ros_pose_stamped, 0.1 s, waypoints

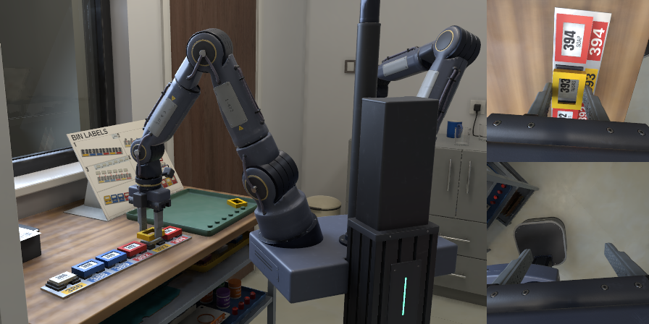R 337 -290 223, 0 0 -100, 0 -100 0, 110. L 235 474 49, 0 0 -100, -81 -59 0, 45. Base. Camera -1039 678 523, 92 -34 -22, -34 -94 0
right_pose: {position: {x: 0.3372, y: -0.2897, z: 0.2231}, orientation: {x: -1.000, y: 0.000, z: 0.001, w: 0.000}}
right_gripper: {position: 0.1100}
left_pose: {position: {x: 0.2348, y: 0.4737, z: 0.0486}, orientation: {x: -0.891, y: 0.454, z: 0.001, w: 0.001}}
left_gripper: {position: 0.0447}
base: {forward: 0.0000, left: 0.0000, turn_left: 0.000}

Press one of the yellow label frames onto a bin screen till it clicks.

right_pose: {position: {x: 0.3372, y: -0.2899, z: 0.2230}, orientation: {x: -1.000, y: 0.000, z: 0.001, w: 0.000}}
left_pose: {position: {x: 0.2351, y: 0.4733, z: 0.0336}, orientation: {x: -0.891, y: 0.454, z: 0.001, w: 0.001}}
left_gripper: {position: 0.0337}
base: {forward: 0.0006, left: -0.0006, turn_left: -0.001}
